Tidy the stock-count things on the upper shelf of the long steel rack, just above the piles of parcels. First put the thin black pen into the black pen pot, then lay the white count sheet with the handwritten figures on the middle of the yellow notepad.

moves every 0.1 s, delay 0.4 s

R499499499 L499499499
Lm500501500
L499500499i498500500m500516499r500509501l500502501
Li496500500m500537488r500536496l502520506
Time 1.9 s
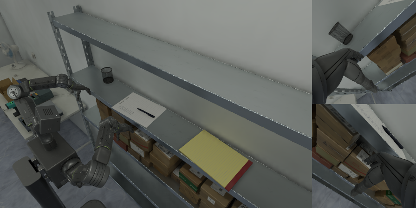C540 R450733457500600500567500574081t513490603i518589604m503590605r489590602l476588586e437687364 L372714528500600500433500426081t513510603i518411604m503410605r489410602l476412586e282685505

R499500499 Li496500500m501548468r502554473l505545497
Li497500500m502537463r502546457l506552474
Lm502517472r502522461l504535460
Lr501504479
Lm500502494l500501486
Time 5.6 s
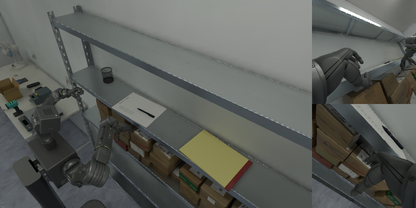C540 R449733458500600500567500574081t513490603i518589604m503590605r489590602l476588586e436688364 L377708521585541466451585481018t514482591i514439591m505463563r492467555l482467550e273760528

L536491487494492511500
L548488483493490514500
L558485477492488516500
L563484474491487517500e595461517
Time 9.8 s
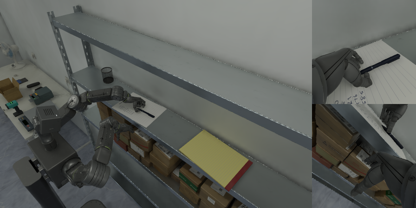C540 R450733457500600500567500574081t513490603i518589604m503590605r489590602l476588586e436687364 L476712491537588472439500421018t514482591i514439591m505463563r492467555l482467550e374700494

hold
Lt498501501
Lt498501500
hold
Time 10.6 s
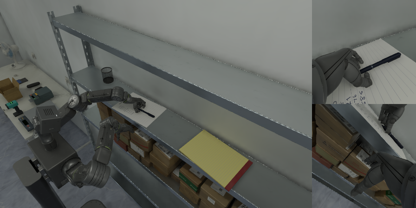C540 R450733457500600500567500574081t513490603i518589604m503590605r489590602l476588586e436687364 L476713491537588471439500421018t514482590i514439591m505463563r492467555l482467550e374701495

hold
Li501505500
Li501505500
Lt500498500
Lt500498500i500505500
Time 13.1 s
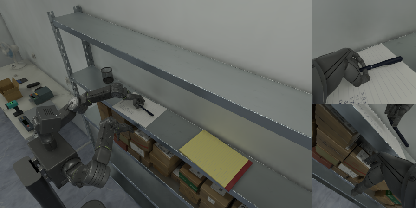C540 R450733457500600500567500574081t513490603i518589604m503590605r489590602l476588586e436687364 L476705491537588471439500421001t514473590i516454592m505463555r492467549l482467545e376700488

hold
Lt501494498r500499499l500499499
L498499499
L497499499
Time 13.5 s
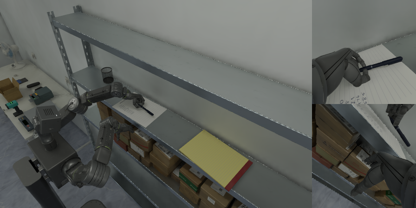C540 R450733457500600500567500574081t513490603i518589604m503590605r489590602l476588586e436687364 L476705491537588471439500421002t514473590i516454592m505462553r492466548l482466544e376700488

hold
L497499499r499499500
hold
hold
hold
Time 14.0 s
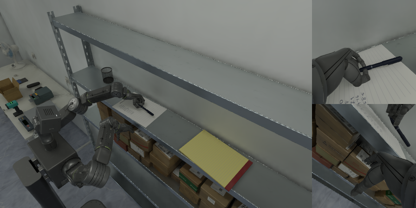C540 R450733457500600500567500574081t513490603i518589604m503590605r489590602l476588586e436687364 L476705490537588472439500421002t514473590i516454592m505462553r492465547l482465543e376700488

L493495505504503501500
L488490511508506502500
L483483517514509503500
L479479522517510504500
L477477524519511505500
L476477524520512506500
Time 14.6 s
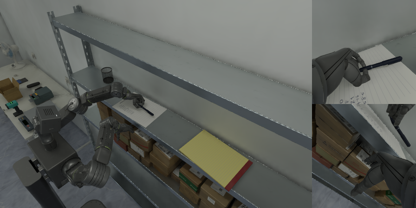C540 R450733457500600500567500574081t513490603i518589604m503590605r489590602l476588586e436687364 L476704491536589473438502422002t514473590i516454592m505462553r491464547l482465543e376699488

L476476524520513505500
L476477524520513505500
L476477525520512505500
L476477525520512505500
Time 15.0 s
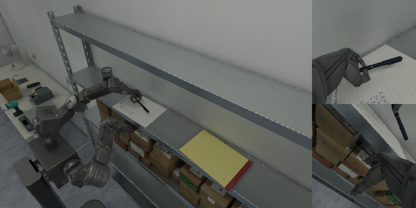C540 R450733457500600500567500574081t513490603i518589604m503590605r489590602l476588586e436687364 L469697499529595487428513431002t514473591i516454592m505462553r491464547l482465543e372696490

L476477525520512505500
L475477524520512505500e484489508
L475477525521512505500e483489510
L474478526520512505500e482491512
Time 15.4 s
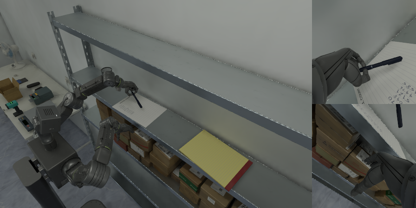C540 R450733457500600500567500574081t513490603i518589604m503590605r489590602l476588586e436687364 L462690508523597507418523447002t514473591i516454592m505462553r491464547l482465543e368693493

L473478527520512505500e481493515
L472480529520512505500e480494517
L470480531520512505500e477495519
L469481533520513505500e476496520
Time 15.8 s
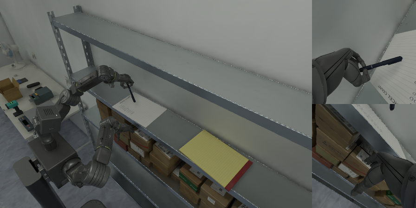C540 R450733457500600500567500574081t513490603i518589604m503590605r489590602l476588586e436687363 L454682517519594527410528466002t514473590i516454592m505462553r491464547l482465543e362689497

L467481535520513505500t502494497i501506496e474497521
L465482537520512506500
L463483540520512505500
L462483541520512505500
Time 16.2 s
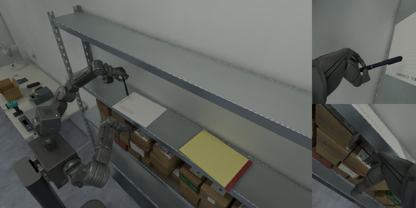C540 R450733457500600500567500574081t513490603i518589604m503590605r489590602l476588586e436688363 L445675528519587546405528486002t514473590i516454592m505462553r491464547l482465543e354687504

L461484543520512505500
L460484544520512505500
L460484544520512505500
L460484543520512505500
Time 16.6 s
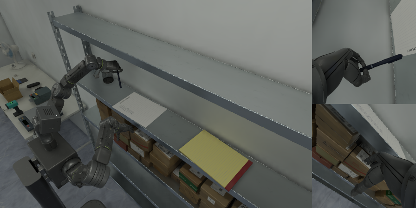C540 R450733457500600500567500574081t513490603i518589604m503590605r489590602l476588586e436688363 L434668542523575562403523507002t515473590i517454592m505462553r491464547l482465543e344687511

L462485542520511505500e482504512
L465487539518511505500e486503508
L471489531515509504500e491502505
L479492522511506503500
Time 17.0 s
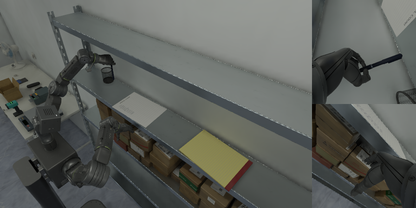C540 R450733457500600500567500574081t513490603i518589604m503590605r489590602l476588586e436688363 L422662557529560575404514526002t515473590i517454592m505462553r491464547l482465543e336689518

L488495511507503502500
hold
L497499500
hold
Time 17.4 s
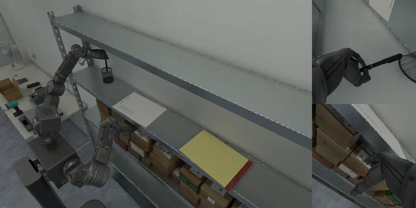C540 R450733457500600500567500574081t513490603i518589604m503590605r489590602l476588586e436687363 L411658571536546581408502539002t515473590i517454592m505462553r491464547l482465543e332690520

hold
hold
L498509501499501499500
L498519502
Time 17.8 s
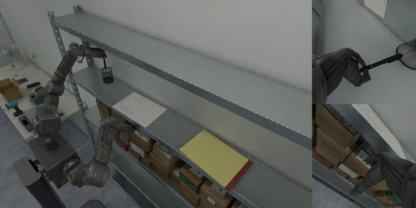C540 R450733457500600500567500574081t513490603i518589604m503590605r489590602l476588586e436687363 L409657573536543583409499541002t515473590i517454592m505462553r491464547l482465543e331690521

L497532505
L497540506
L497543506
L497540505e477522517
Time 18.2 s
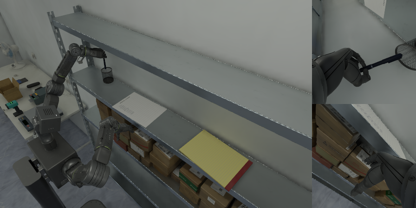C540 R450733457500600500567500574081t513490603i518589604m503590605r489590602l476588586e436687363 L409659573537543582409500541002t515473590i517454592m505462553r491464547l482465543e329692523

L498533503
L499527502
L499521501
L499518501
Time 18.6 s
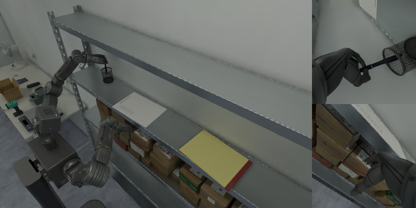C540 R450733457500600500567500574081t513490603i518589604m503590605r489590602l476588586e436687363 L408673576537543582409500541002t515473590i517454592m505462553r491464547l482465543e320701531

L499512501
hold
hold
hold
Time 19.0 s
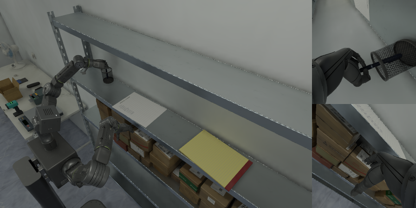C540 R450733457500600500567500574081t513490603i518589604m503590605r489590602l476588586e436688363 L408681577537543582409500541002t515473590i517454592m505462553r491464547l482465543e315705534

hold
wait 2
L500499499
hold
hold
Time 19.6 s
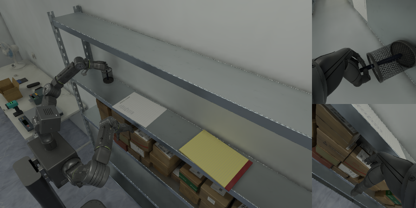C540 R450733457500600500567500574081t513490603i518589604m503590605r489590602l476588586e436688363 L408683577537544582409500541002t515473590i517454592m505462553r491464547l482465543e315706534

L499499498
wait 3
R501493495502503497500 Lt500497499i500503498
R503486491504506495500 Lt500499500i500501500
R505477487506510491500 Lt500501500i500499500
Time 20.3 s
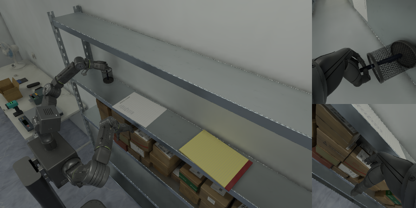C540 R450733457500600500567500574081t513490603i518589604m503590605r489590602l476588586e436688363 L409683577537544582409500541002t515473590i517454592m505462553r491464547l482465543e315706534

R506472484508512489500 Lt500502500i500498500
R508470484509514487500 Lt500503500i500498500
R509470485510514487500 L498497498t500500499i500501500
R510471487510515486500 L498487496t500504500i500494500m500500501r500500501l500500501
R511472489509515487500 L496475491t499509500i499488499m500501505r500501504
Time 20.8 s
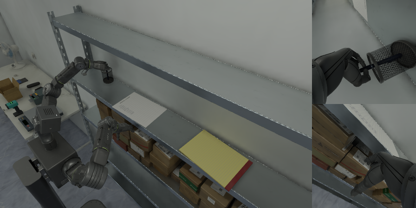C540 R451728455507600505572492568081t513490603i518589604m503590605r489590602l476588586e432687359 L409683577537544582409500541003t515474591i516453592m505462553r491464547l482465543e315706534

R510474490508514487500 L490466480t498514501i497482499m500500505r500501503l501502504
R509477491508512488500 L482463468t498510500m500500505r500501505l500501503e493481488
R506482492506510490500e490496499 L471473458t499504500m500500505r500501504l501501505e477486490
R504486493505507493500e497499500 L461484451r500501504l500501503
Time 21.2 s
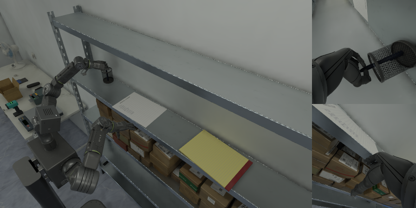C540 R455718450523596513580473553081t513490603i518589604m503590605r489590602l476588586e425686355 L408681576537544582409500541008t515476590i516450592m505462553r491464548l481465543e316704533

Re501500501 L454494449
L452498448m500500501l500500501
L452500448r500500501l501500501e458503492
L453500448e459501488
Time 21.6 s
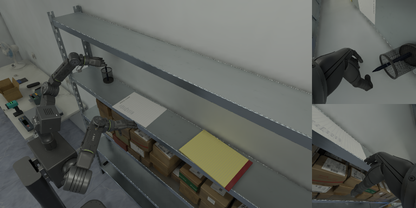C540 R459710448538591517582459539081t513490603i518589604m503590605r489590602l476588586e421684354 L402670566537543582409500541026t513488591i513434591m505463560r491466553l482467548e310699530

L455500450e463501487
L458500453e470503489
L466501462e478503492
L475501473
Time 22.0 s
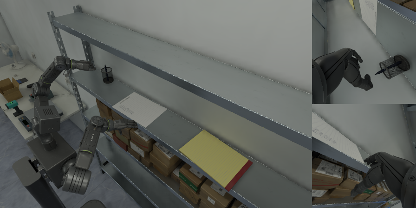C540 R460709447540590518582456537081t513490603i518589604m503590605r489590602l476588586e421684354 L386669548538543582409501541026t513487591i513434591m505463562r491466555l482467549e295700527

L486500485
L494500493
hold
hold
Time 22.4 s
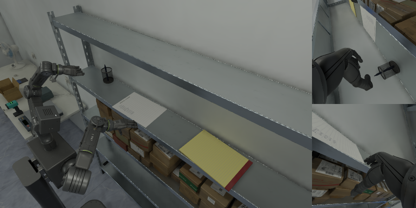C540 R459709447540590518582456537081t513490603i518589604m503590605r489590602l476588586e421684355 L373669534538543582409501541026t513487591i513434591m505463562r491466556l482467550e286701524

hold
R499499498
hold
hold
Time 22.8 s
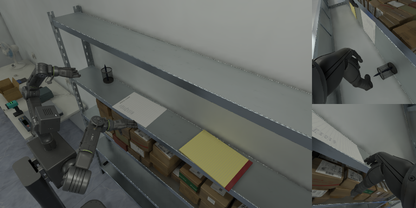C540 R460709448540590518582456537081t513490603i518589604m503590605r489590602l476588586e421684355 L370670531537543582409500541026t513487591i513434591m505463562r491466556l482467550e286701524

R499499498
R499499497
hold
hold
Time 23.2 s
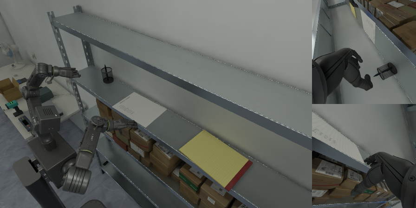C540 R460709447540590518582456537081t513490603i518589604m503590605r489590602l476588586e421684354 L370670531537544582409500541026t513487591i513434591m505463562r491466556l482467550e286701524

hold
hold
hold
Rm500499500
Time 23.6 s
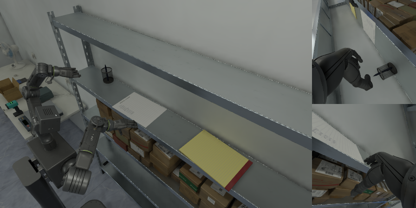C540 R460709447540590518582456537081t513490603i518589604m503590605r489590602l476588586e421684354 L371670531537544582409500541026t513487591i513434591m505463562r491466556l482467550e286701524

Ri498500500m500487500r500493501l500499501
Ri497500500m500460488r500468497l501483506
Ri496500500m501453471r501447476l505456499
Ri497500500m502463460r502453458l506447476
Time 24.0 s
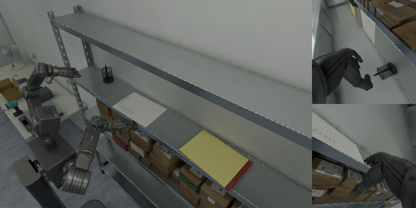C540 R460709447540590518582456537081t513490603i518589604m503590605r489590602l476588586e421684354 L371670531537544582409500541026t513487591i513434591m505463562r491466556l482467550e286701524

Ri498500500m502483468r502475460l504463460
Rr500495476
Rr500499493l500500484
Rr500500495l501501495
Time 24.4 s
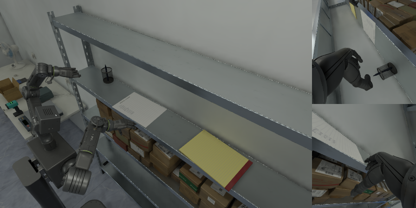C540 R460709447540590518582456537066t513490603i514589604m504546587r491547591l479558591e421684354 L371670531537544582409500541026t513487591i513434591m505463562r491466556l482467550e286701524

Rm500500499r500500497
R499499499
Rr500500499l500500499e499502501 L499502498e499503500
Re499506501 L499507498e499507500
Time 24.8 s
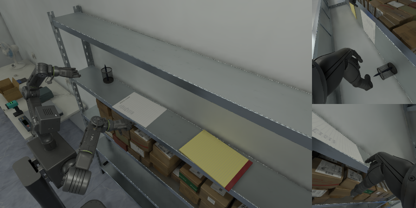C540 R460709447540590518582456537061t513489603i513589604m505537563r491533559l482533552e421684354 L371670531537544582409500541026t513487591i513434591m505463562r491466556l482467550e286701524

Re498511502 L498512499e500512500
R499498499e497514502 L499516499e500517500
Re496517503 L499519499e500520500
Re496519503 L499522498e500522500
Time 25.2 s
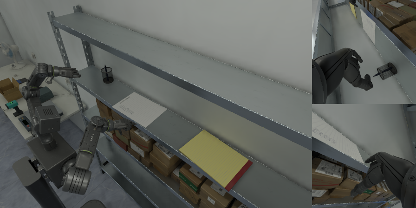C540 R460709447540590518582456537061t513489603i513589604m505537562r491534556l482533550e421685354 L371670531537544582409500541026t513487591i513434591m505463562r491466556l482467550e286702524

R499499498e496520504 L499523498e500524500
Re496520504 L499523498e500524500
R499500498e496519504 L499521499e501522500
Re497516504 L499518499e501519500
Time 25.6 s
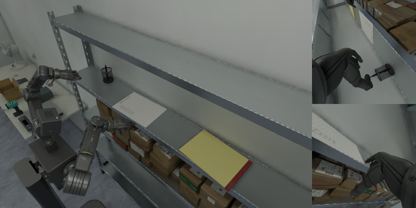C540 R459709447540590518582456537061t513489603i513589604m505537562r491533556l482533550e420690355 L370676531537544582409500541026t513487591i513434591m505463562r491466556l482467550e286708524

Re498512503 L499514499e500515500
R499500499 L499509498e500510500
hold
hold
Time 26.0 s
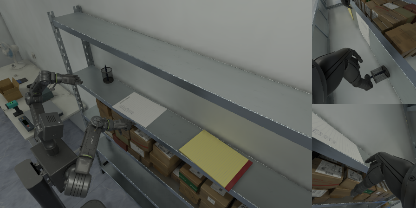C540 R459709447540590518582456537061t513489603i513589604m505537562r491533556l482533550e419697356 L370684531537544582409500541026t513487591i513434591m505463562r491466556l482467550e286716524

hold
hold
R506501505500501500500t500501500i500499500
R513502513t500506501i500494501
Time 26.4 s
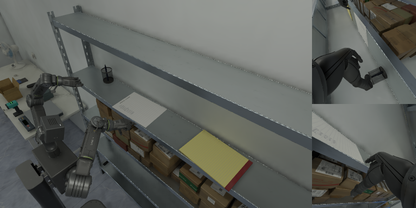C540 R459709447540590518582456537061t513489603i513589604m505537562r491533556l482533550e418699357 L370687531537544582409500541026t513487591i513434591m505463562r491466556l482467550e286719524

R519503521t500511501i500489501
R522504524t500515501i500486501e516495523
R523504525t500511502i500489502m500500499r500500499e521498524
R523504524501500499500t500501500i500498500m499500500r501500500e521499524
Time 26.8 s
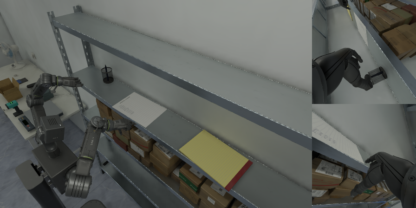C540 R461709448540590517582456536060t513490603i513588604m505537562r491533556l482533550e419698359 L370687531537543582409500541026t513487591i513434591m505463562r491466556l482467550e286719524

R520503520t500502500i500498500m499500500e520501521
R514502516t500512499i500489499m500500499r500500499l500500499e519503516
R508501509t500499500i499500500m501500500r499500500l500499500e515504510
Rt500499500i499500500
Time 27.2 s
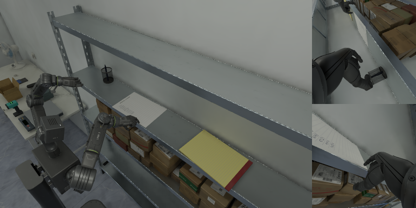C540 R468710457540590517583457536039t513504605i513574606m505537562r491533555l482533550e425696367 L370687531537544582409500541026t513487591i513434591m505463562r491466556l482467550e286719524

Rt500496500i500505500m500500501l500500501
Rt500500499
hold
hold
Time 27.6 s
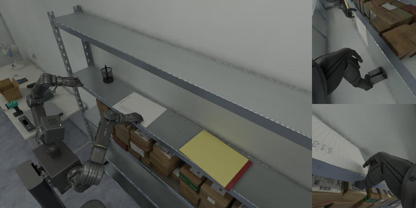C540 R473711462540590517582456536033t513508605i513569606m505537562r491533555l482533550e430697371 L370687531537544582409500541026t513487591i513434591m505463562r491466556l482467550e286719524

R500501499
R500503499 L500500499
R500505499
R499506499
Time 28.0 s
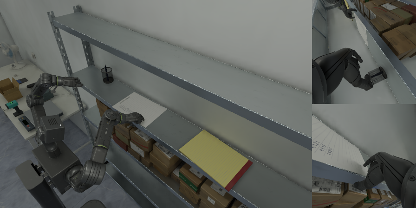C540 R473711462541590518582456536036t513506604i513573606m505537562r491533556l482533550e430697371 L370687531537544582409500541026t513487591i513434591m505463562r491466556l482467550e286719524

R499506499
R499506498
R499506498
R499499499
